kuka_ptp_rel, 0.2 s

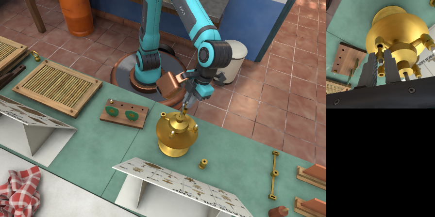R joints -41 1 98 -15 79 83, 565 357 215, 20 -17 -97, 64 77 0, 13. Camera 1095 395 890, -56 -14 -81, -34 94 8

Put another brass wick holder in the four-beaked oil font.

PTP_REL {A1 -0.01, A2 0.05, A3 0.43, A4 -0.03, A5 -0.46, A6 0.14}
GRIP(0.4)
